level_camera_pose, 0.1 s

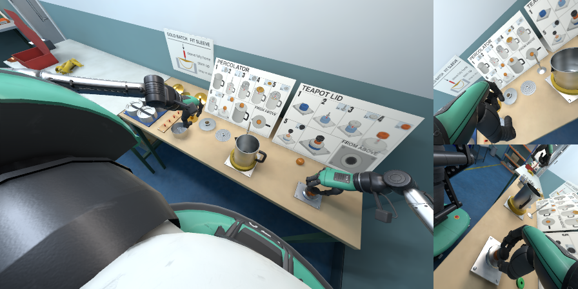R 385 569 177, 1 100 0, -85 1 53, 23, tips 15 28 124, 24 67 125, 6 66 125, -10 40 63, -21 39 57. L -93 420 409, 1 100 1, -52 1 -86, 20, tips 16 -22 107, 17 -71 107, 6 -44 74, -10 -40 66, -22 -39 60. Base. Head 31 54. Camera 1433, -1 82 57, 100 1 0
R596642294501600500415501553023t500500500i500500500m500500500r500500500l500500500 L477605352501600501448501414020t500500500i500500500m500500500r500500500l500500500 B500500500 E500500

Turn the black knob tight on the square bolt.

R596643294500600500450499586008t502510498i499493499m501495499r500500497l501500498 L477605352500600501448501414021i499500500
